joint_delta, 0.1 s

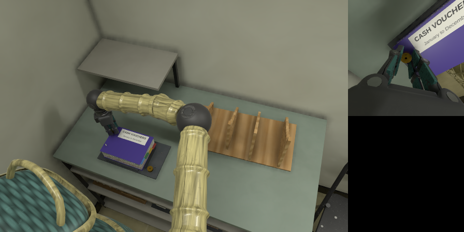R joints 94 -13 74 77 -83 -74 142, 621 390 106, 1 0 -100, -81 -59 -1, 23. Torso joints 711. Base. Camera 91 -293 1213, 51 31 -80, 39 -92 -11

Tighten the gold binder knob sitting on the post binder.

R500500500500500500503495
